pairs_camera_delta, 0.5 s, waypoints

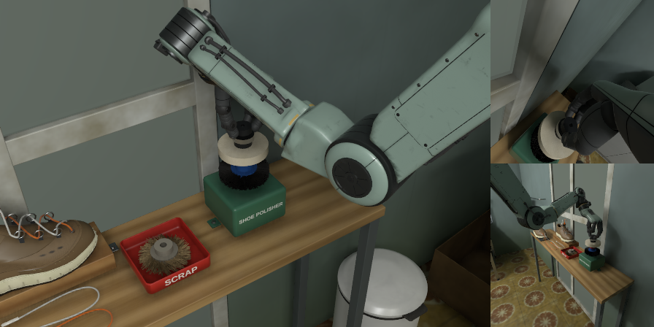R -4 -74 1089, 2 79 62, 75 -41 51, 26, tips 18 32 148, 31 78 149, 8 77 150, -13 52 68. Camera 827, -2 -79 -61

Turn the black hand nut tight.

position x=-2 y=+0 z=+0 rotation rx=+0.0 ry=-1.4 rz=-1.2 grip=+1 thumb thumb_x=+0 thumb_y=+0 thumb_z=+0 index index_x=+1 index_y=+0 index_z=+1 middle middle_x=+0 middle_y=+1 middle_z=+0 ring ring_x=+0 ring_y=+0 ring_z=+0
